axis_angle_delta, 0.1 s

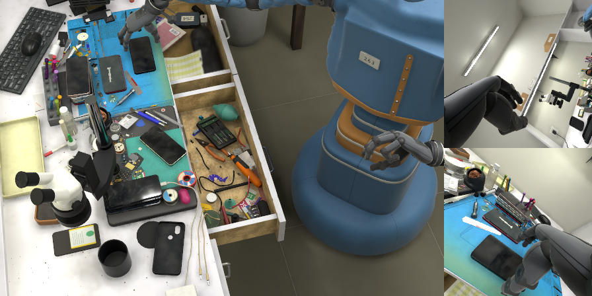R 319 -761 58, 2 -1 -100, 70 -71 2, 87, tips 17 -5 123, 28 98 125, 6 98 125, -13 40 67. L 506 103 298, 76 -55 -34, 7 59 -80, 26, tips 17 -26 124, 25 -68 124, 6 -68 125, -13 -40 66. Camera 1419 277 1709, -45 -30 -84, -52 85 -3

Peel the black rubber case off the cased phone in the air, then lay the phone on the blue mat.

right position: -0.7 1.3 3.9; rotation: 0.85 0.49 0.18 0.2; gripper: 8.5; thumb: 0.0 0.1 0.1; index: 0.0 -0.1 0.0; middle: 0.0 -0.1 0.0; ring: 0.0 0.0 0.0
left position: 0.0 0.0 0.0; gripper: 2.6; thumb: 0.0 0.0 0.0; index: 0.0 0.0 0.0; middle: 0.0 0.0 0.0; ring: 0.0 0.0 0.0
